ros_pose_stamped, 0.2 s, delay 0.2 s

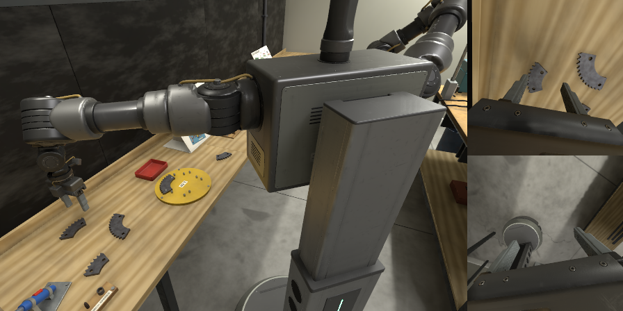R 368 -410 229, 0 0 -100, 0 -100 0, 110. L 328 750 94, 0 -1 -100, -52 -85 1, 66. Base. Camera -453 357 712, 82 -20 -54, -25 -97 -3
right_pose: {position: {x: 0.3681, y: -0.4104, z: 0.2289}, orientation: {x: -1.000, y: 0.000, z: 0.000, w: 0.000}}
right_gripper: {position: 0.1100}
left_pose: {position: {x: 0.3285, y: 0.7505, z: 0.0939}, orientation: {x: 0.962, y: -0.271, z: 0.002, w: 0.003}}
left_gripper: {position: 0.0656}
base: {forward: 0.0000, left: 0.0000, turn_left: 0.000}

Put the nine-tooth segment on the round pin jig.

right_pose: {position: {x: 0.3683, y: -0.4106, z: 0.2288}, orientation: {x: -1.000, y: 0.000, z: 0.000, w: 0.000}}
left_pose: {position: {x: 0.3113, y: 0.7915, z: 0.0587}, orientation: {x: 0.959, y: -0.284, z: 0.001, w: 0.000}}
base: {forward: -0.0004, left: 0.0000, turn_left: 0.000}
